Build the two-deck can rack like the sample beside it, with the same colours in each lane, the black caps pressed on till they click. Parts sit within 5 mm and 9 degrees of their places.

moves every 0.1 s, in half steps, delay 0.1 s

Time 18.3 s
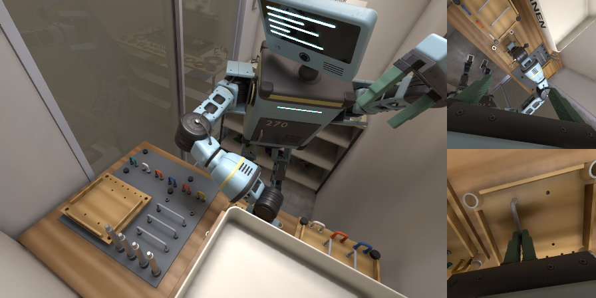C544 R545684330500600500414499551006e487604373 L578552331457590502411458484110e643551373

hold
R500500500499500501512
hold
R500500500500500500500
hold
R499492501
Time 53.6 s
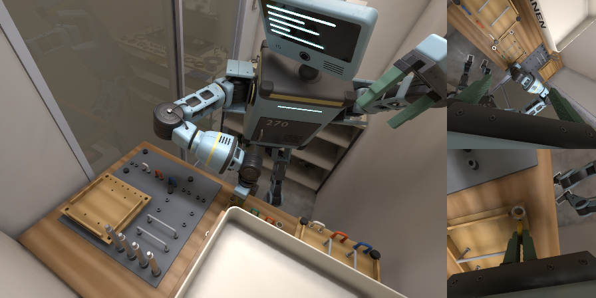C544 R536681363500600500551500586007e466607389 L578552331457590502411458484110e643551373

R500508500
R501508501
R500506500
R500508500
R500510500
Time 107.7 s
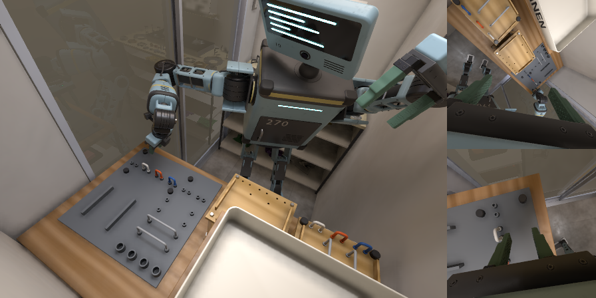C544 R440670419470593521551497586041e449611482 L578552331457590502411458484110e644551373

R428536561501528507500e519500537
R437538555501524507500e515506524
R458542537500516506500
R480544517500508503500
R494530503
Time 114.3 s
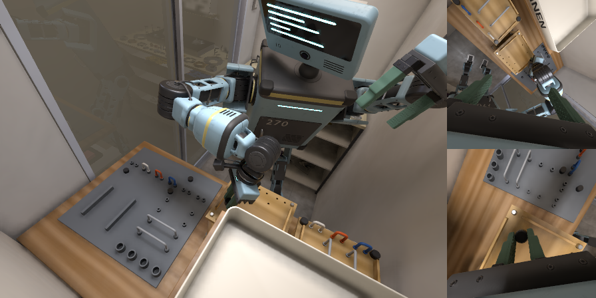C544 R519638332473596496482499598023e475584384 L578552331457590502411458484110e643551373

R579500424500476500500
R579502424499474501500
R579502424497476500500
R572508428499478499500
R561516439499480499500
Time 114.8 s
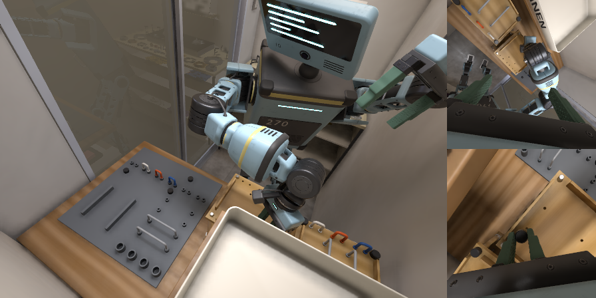C544 R541638312474596490460499592023e499585371 L578552331457590502411458484110e643551373

R538530461497488500500
R515538483499494501500
R502530496
hold
hold
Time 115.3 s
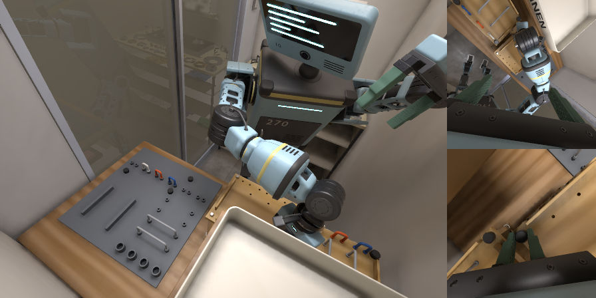C544 R550645303476596487451500587023e511590367 L578552331457590502411458484110e644551373

hold
R499502501
R499506501
R499510499
R499508499499500499500
R500506500
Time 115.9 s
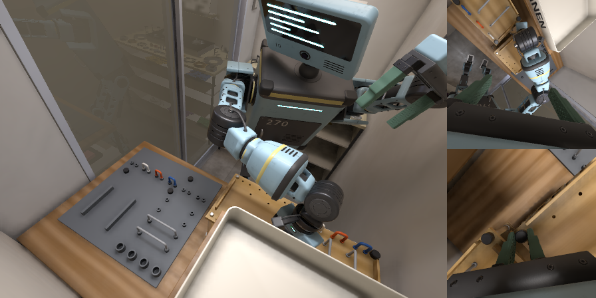C544 R550646303476596487451500587023e511591367 L578552331457590502411458484110e644551373

R500506500
R500508500
R500508500
R500508500
R500508500
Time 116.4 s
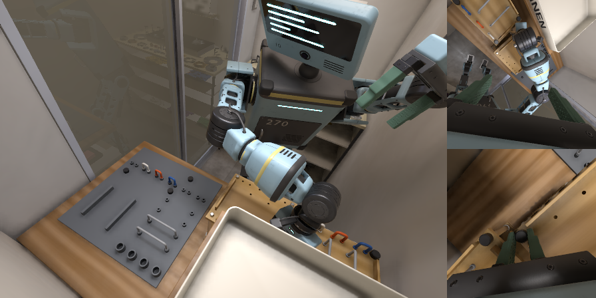C544 R550648303476596486451501587023e510592367 L578552331457590502411458484110e644551373

R500510500
R500512500
R500514500
R500520500
R500524500
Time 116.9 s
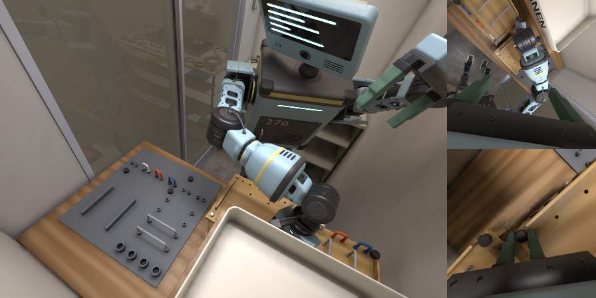C544 R550649303476596486451501587023e510592367 L578552331457590501411458484110e644551373

R500528500
R497530500
hold
hold
R499516499e500498500
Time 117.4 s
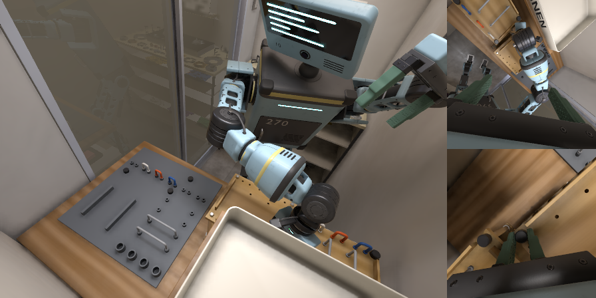C544 R550649303476596485451501587023e510593367 L578552331457590501411458484110e644551372

R500504500
R500502500
R500502500501500499510
R500502500501500499506
hold
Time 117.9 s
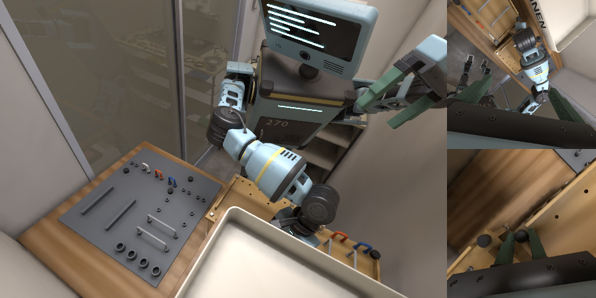C544 R550649303476596486451500587033e511591367 L578552331457590502411458484110e643551373

hold
R500496500
R500472500
R493448504
R468446522
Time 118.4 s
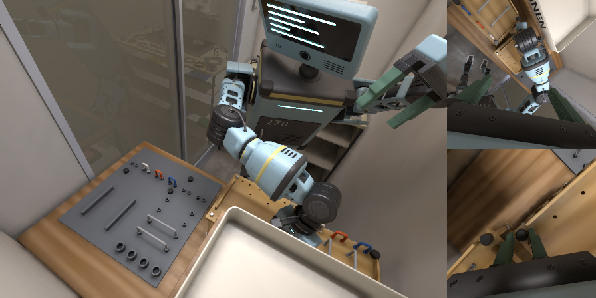C544 R550646303476596487451500587029e511590367 L578552331457590502411458484110e643551373

R440460544500500497504
R420478558503498494500
R411490563503498494500
R408496566504500496500
R409496567504500496500
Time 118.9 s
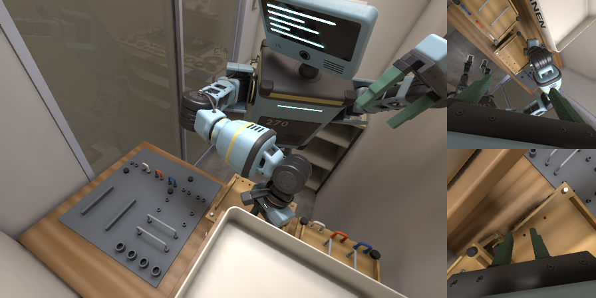C544 R532638316479597487450501587033e490585375 L578552331457590502411458484110e644551373

R409498567504500496500
R408504566504500496503
R408510566504500496500
R408516566503498494500e422512583
R411520563503498494500
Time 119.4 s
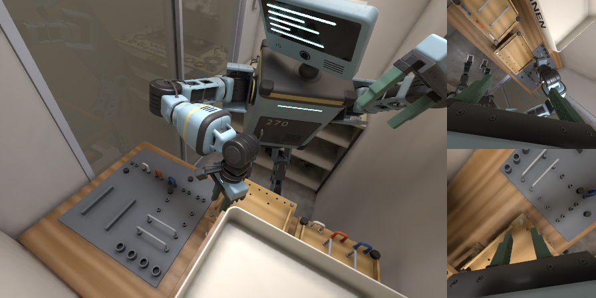C544 R507639333484598490450500587036e465587392 L578552331457590502411458484110e644551373

R412526565504500496500
R414534563504500496500
R412538562503500497503
R412538562503500497500
R415538562504500496500
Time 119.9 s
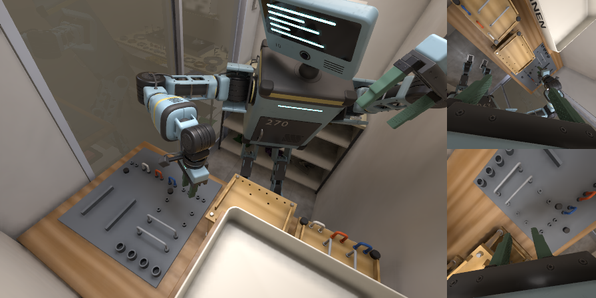C544 R484647350488599492449501586039e448594416 L578552331457590502411458484110e644551373

R415538562504498496500
R415538562503498497500
R414538563502500496500
R414538563503500494500
R412538562
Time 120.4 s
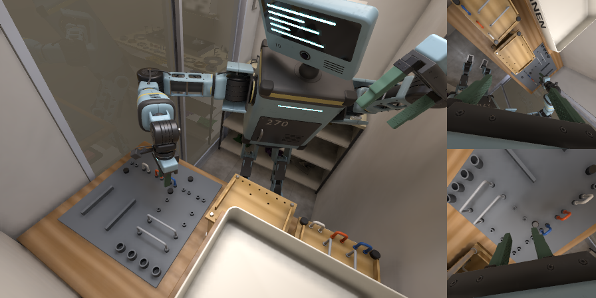C544 R461657367492600494449501586039e441602441 L578552331457590502411458484110e643551373

R414538560503500497500
R415538562504500496500e507518565
R415538562504500496503e509518558
R415540562502500496500e510514551
R414536560502498496500e509508547
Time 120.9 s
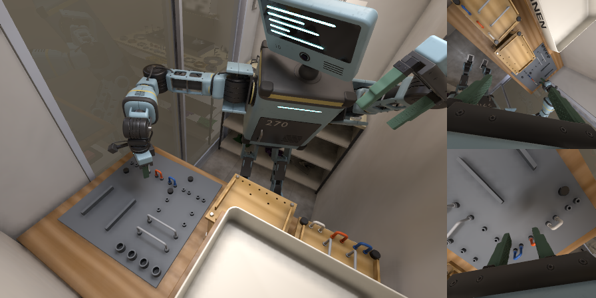C544 R437667383496600497448500586042e442607460 L578552331457590502411458484110e643552373

R414538563503498497500e506508538
R417538560503500497500e506506530
R422540555503500497500e502504520
R431542549503500497500e501502510
R457546533e499502501
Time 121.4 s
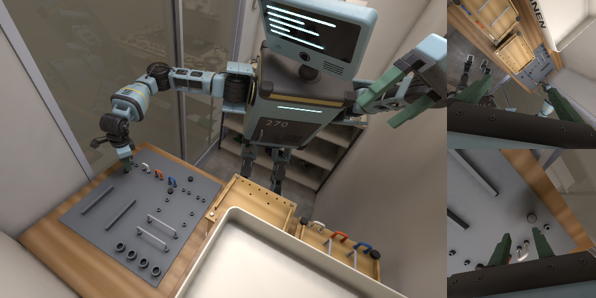C544 R415678398500600499448501585042e444609469 L578552331457590502411458484110e643551373

R483544514e499500496
R496528501e499500493
Re500502497 Le506494500
hold
hold
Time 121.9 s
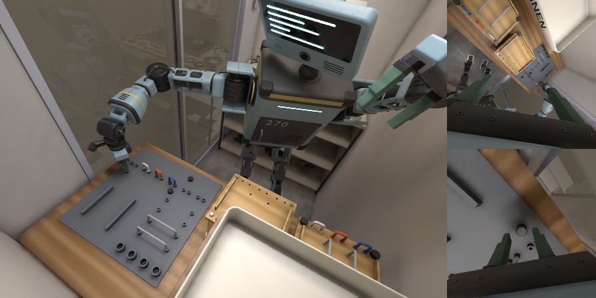C544 R411685401500600500448501585042e444609468 L578552331457590501411458484110e643551373

hold
R500514500500500500497
R500528500500500500491
R500534500
R500530500
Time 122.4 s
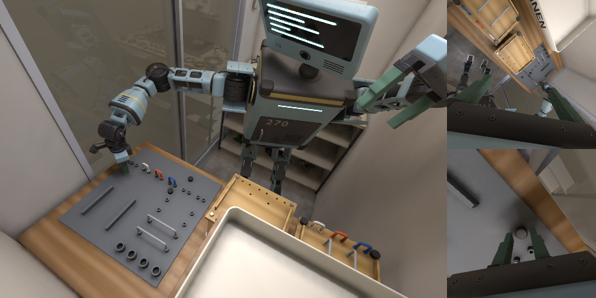C544 R411689401500600500448500585033e443609467 L578552331457590502411458484110e644551373

R500518500
hold
R500500500500500500467
hold
hold
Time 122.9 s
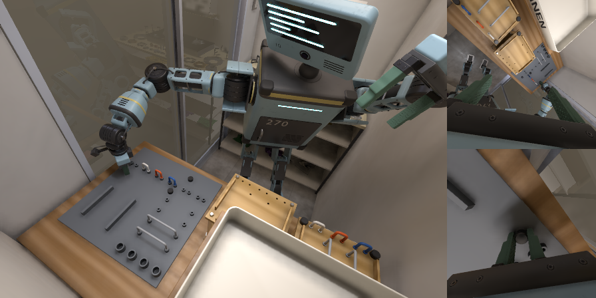C544 R411692401500600500448500585023e443609466 L578552331457590502411458484110e644551373

hold
R500496500
R504476496500498500500
R513452490500496500500
R536444471500490500500
R560450453500482500500
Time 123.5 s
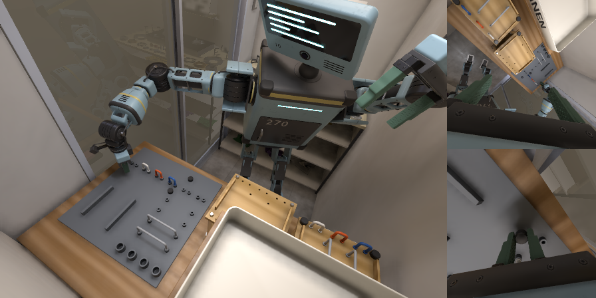C544 R413685400500600500446500584023e443609467 L578552331457590502411458484110e644551373

R575456442500476500500e496498482
R579460438500476500500e495500472
R581460437500476500500e492496463
R579460438501476499500e493492455
R579462438500476497500
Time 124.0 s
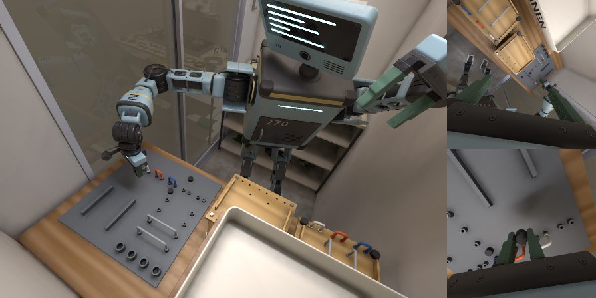C544 R434673384500600500429500570023e442608462 L578552331457590502411458484110e643551373

R581462437499476499500
R581462437500474500500
R581462440500474500500
R582462438500476500500
R579462438500476500500
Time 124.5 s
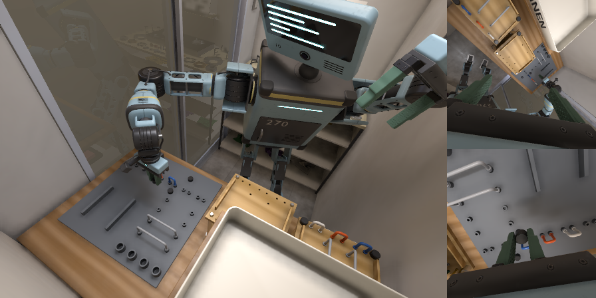C544 R455663368500600500415500552023e441604446 L578552331457590502411458484110e643551373

R579462438500476500500
R579460438499476499500e514470423
R579462438500476497500
R579460438500476500500
R581462440500476500500
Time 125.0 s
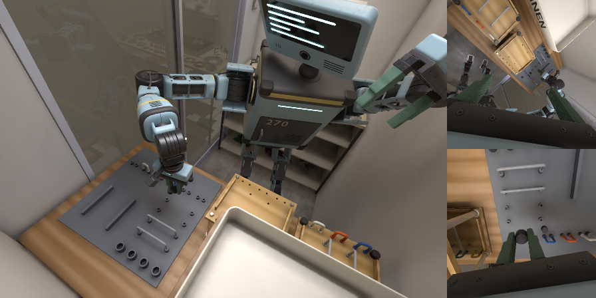C544 R477653352501600500405500532023e445597425 L578552331457590502411458484110e643551373

R581460437500474500500
R579462438500474500500
R579464438500476500500e550472422
R575470442499478499500e551476429
R566482451499480499500e547482442
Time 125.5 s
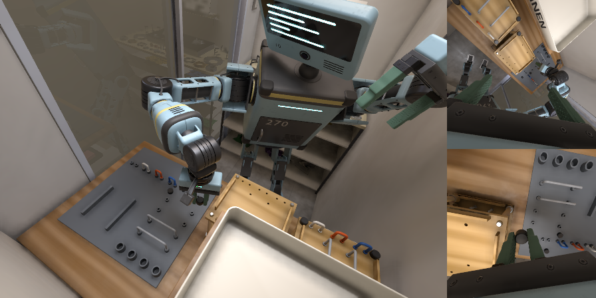C544 R498643335500600501400500509023e456591403 L578552331457590502411458484110e643551373

R542510468500488500500
R517530486500494500500
R503528497
hold
hold
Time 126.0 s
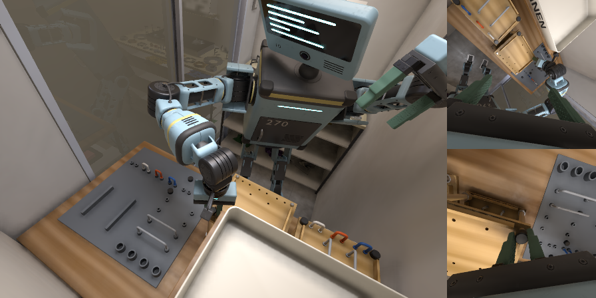C544 R506646330500600501400500501023e463590394 L578552331457590502411458484110e643551373

hold
hold
R499504499
R499506499
R500508500497502500500
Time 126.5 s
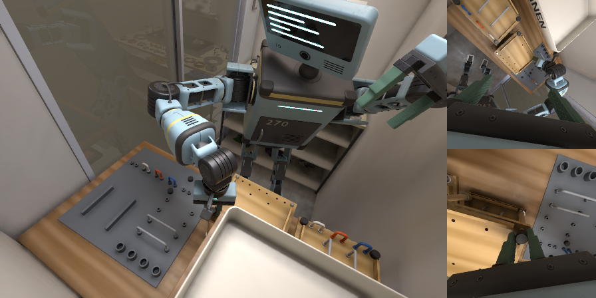C544 R506646330500600501400500501023e463590394 L578552331457590502411458484110e643551373

R500508500
R499508501500500500500
R500506500
R500506500
R500508500
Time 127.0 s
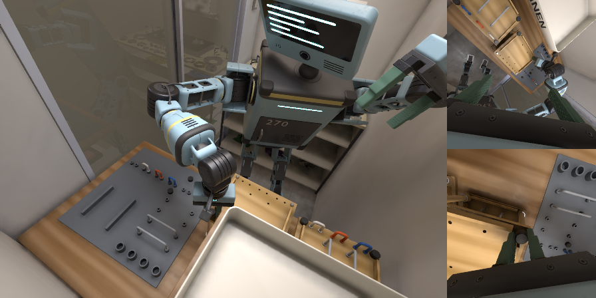C544 R506648330501600500400501502023e462591394 L578552331457590502411458484110e643551373

R500510500
R500510500
R500510500
R500512500
R500516500
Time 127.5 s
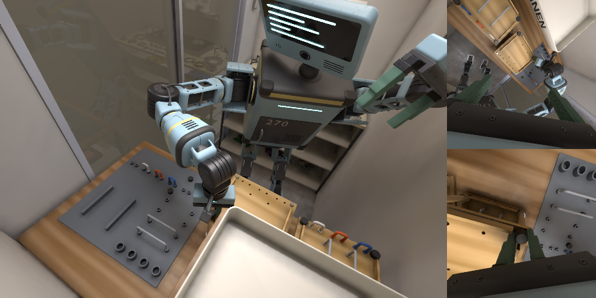C544 R506650330501600499400501502023e462592394 L578552331457590502411458484110e643551373

R500520500
R499524501
R499528501
hold
hold
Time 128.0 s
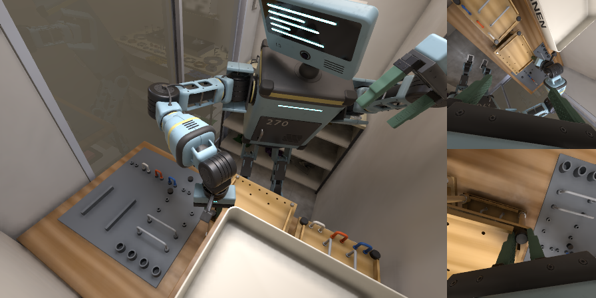C544 R506650330501600499400501502023e462592394 L578552331457590502411458484110e644551373

hold
R496514501
R496502501
R497500500
R500500500500500500510
R501500501500500500506
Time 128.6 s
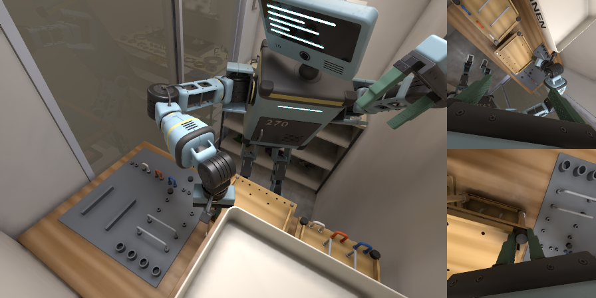C544 R506650330501600500400501502023e462592394 L578552330457590502411458484110e643551373

hold
hold
R499496499
R500474500
R498450507500502500504
R488448537500512500500
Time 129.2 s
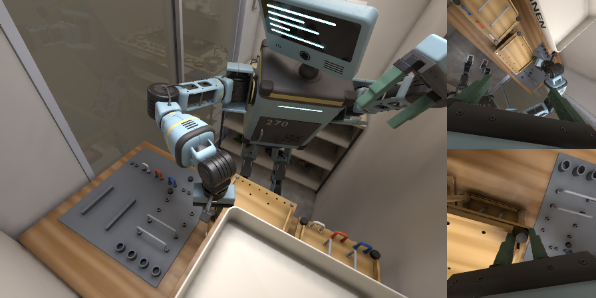C544 R506648330501600500400501502029e462592394 L578552331457590502411458484110e643551373

R476464570500522500505e459482559
R468500588500530500500
R467534593500532500500
R468558591501530499500
R470564587501528499503
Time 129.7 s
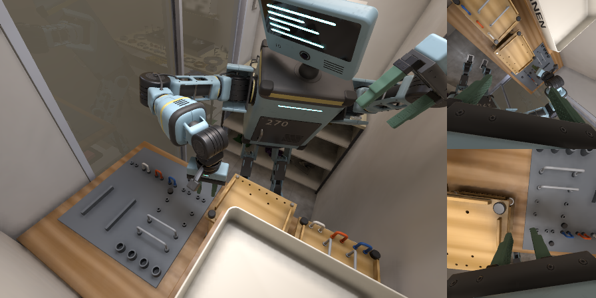C544 R500643347500600499402500522035e452591409 L578552331457590502411458484110e643551373

R470566587503528500500
R470566587501528501500
R470566587500528500500
R471564586500528500503
R471566586501530499500
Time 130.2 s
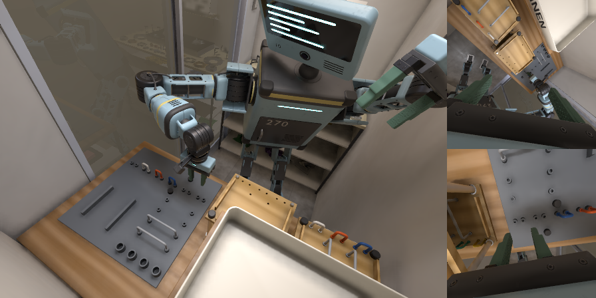C544 R491661371500600499411501546038e443601431 L578552331457590502411458484110e643551373

R473566584501528499500
R473564579501526501500
R477562566501522501500
R486556541500514500500
R494550517
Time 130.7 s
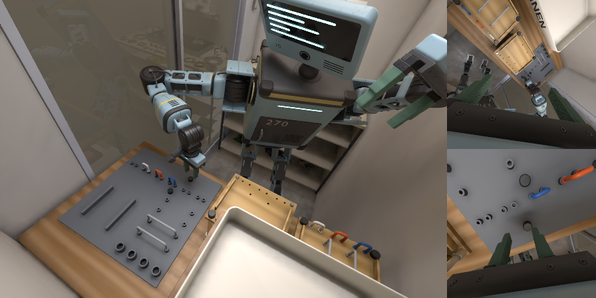C544 R484678392500600500426500567041e441607454 L578552331457590502411458484110e643551373

R498530504
hold
hold
hold
R500514500500500500497
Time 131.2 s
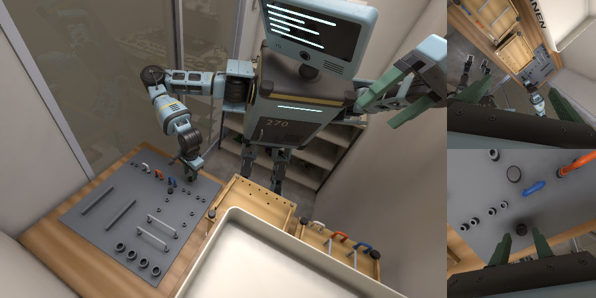C544 R484685394501600500427500569041e441607455 L578552331457590502411458484110e643551373

R499528499500500500492
R500534500
R500530500
R500518500
hold
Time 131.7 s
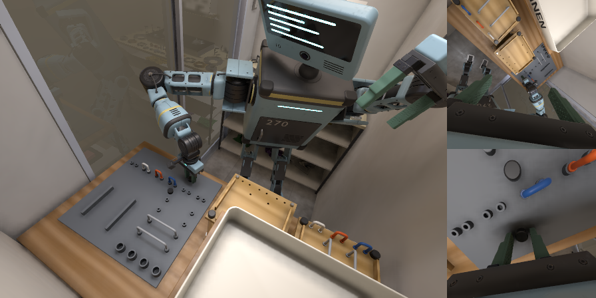C544 R484691394501600500427500569033e441607452 L578552331457590502411458484110e643551373

R500500500
R500500500500500500467
hold
hold
hold
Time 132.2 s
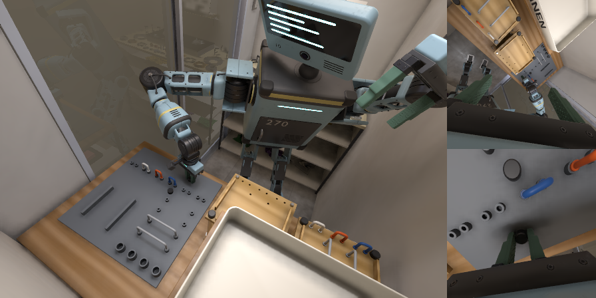C544 R484692394501600500427501569023e441608452 L578552331457590502411458484110e643551373

R500496500
R503474500
R509450495
R526430484
R544422474
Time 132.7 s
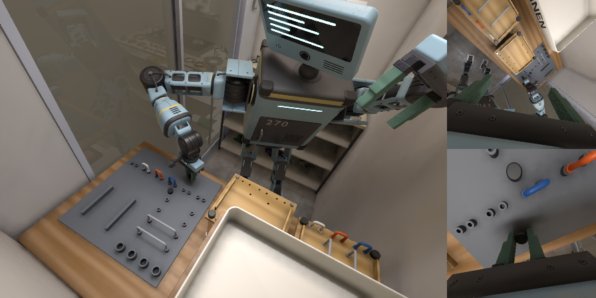C544 R484686393501600500427501569023e441607453 L578552331457590502411458484110e643551373

R556420466
R560422462e500480422
R562422463501502499500e508468415
R562422463
R562424463
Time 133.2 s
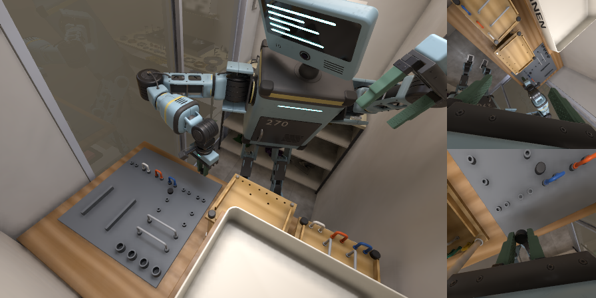C544 R498665385500600500428500569023e442602437 L578552331457590502411458484110e643551373

R563424462
R567426460500502500500
R570432458e540450412
R575442454e551446415
R580452451
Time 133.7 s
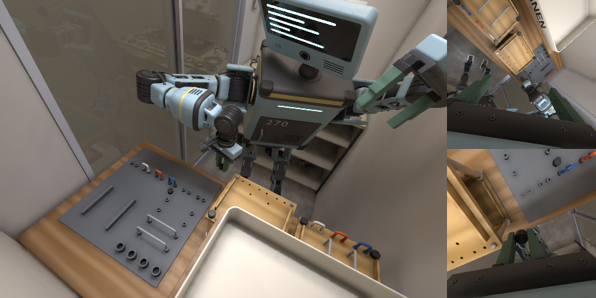C544 R516645375500600501429499570023e449591414 L578552331457590502411458484110e643551373

R585466450
R589474445499502499500
R590488447
R592498445e582480427
R590504444
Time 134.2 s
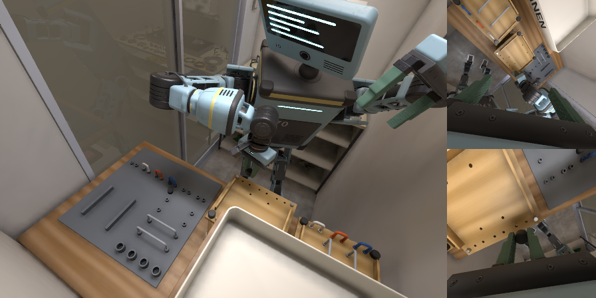C544 R538637361500600501429499571023e468581391 L578552331457590502411458484110e643551373

R590504444
R590506444500502500500
R589508445
R580514451499502499500e581506461
R565522460e567506472
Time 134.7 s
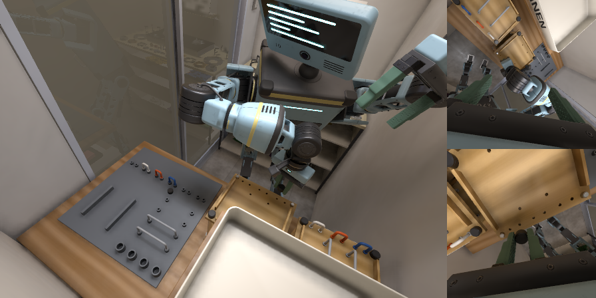C544 R563638347499600501430498571023e492580375 L578552331457590502411458484110e643551373

R537534475
R514542489
R503528497
hold
hold
